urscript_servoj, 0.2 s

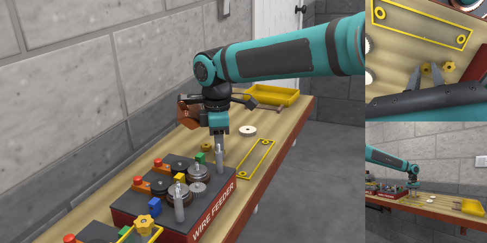R joints 28 -13 119 0 74 -52, 462 -209 901, 0 0 -100, -41 91 0, 26. Camera 177 509 1350, 43 -80 -42, -90 -43 -9
servoj([0.4809, -0.2286, 2.0704, 0.0011, 1.2968, -0.9006])
rq_move(194)

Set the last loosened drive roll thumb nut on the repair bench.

servoj([0.4777, -0.2278, 2.0805, -0.0021, 1.2833, -0.8931])
rq_move(255)
